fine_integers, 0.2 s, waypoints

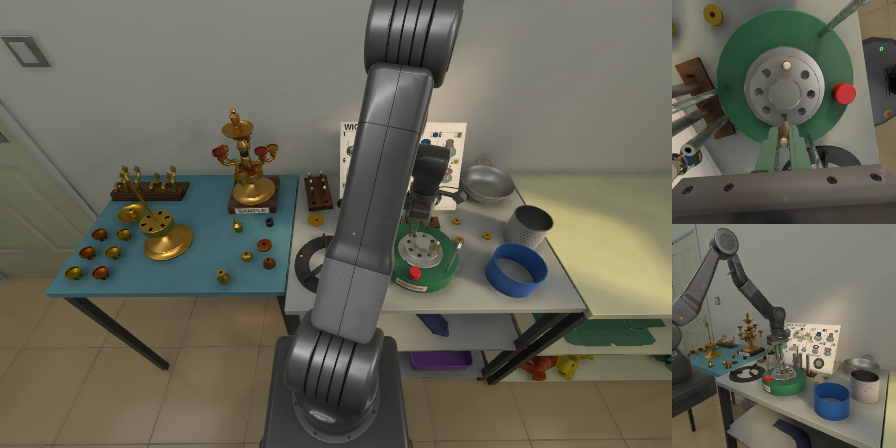R 479 -217 926, 0 0 -100, -97 24 0, 10. Base. Head 0 48. Camera -89 -1 1575, 67 0 -74, 0 -100 0
47868,-21737,92618,19349,-24733,-42,1049,0,0,0,12,8393

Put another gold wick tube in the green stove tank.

47859,-21794,91043,19348,-24735,-43,781,0,-10,1,12,8393
